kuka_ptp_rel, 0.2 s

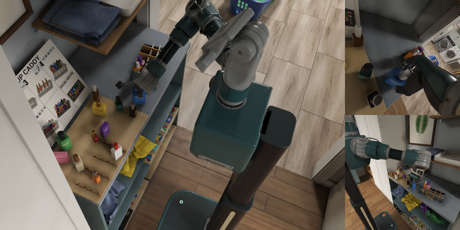R joints 73 55 -114 117 32 -87 134, 438 -258 82, 0 0 -100, 58 -82 0, 50, tips 14 14 124, 24 79 125, 6 80 125, -10 40 66, -21 39 59. Torso joints 867. Base. Camera 42 571 1321, 15 -52 -84, -93 -36 6

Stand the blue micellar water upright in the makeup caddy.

PTP_REL {A1 0.03, A2 -0.06, A3 0.04, A4 -0.05, A5 0.07, A6 -0.02, A7 -0.04}
GRIP(47.3)
SET_thumb({thumb_x 0.9, thumb_y 2.9, thumb_z 0.0})
SET_index({index_x 0.0, index_y -3.1, index_z 0.0})
SET_middle({middle_x 0.0, middle_y -2.1, middle_z 0.0})
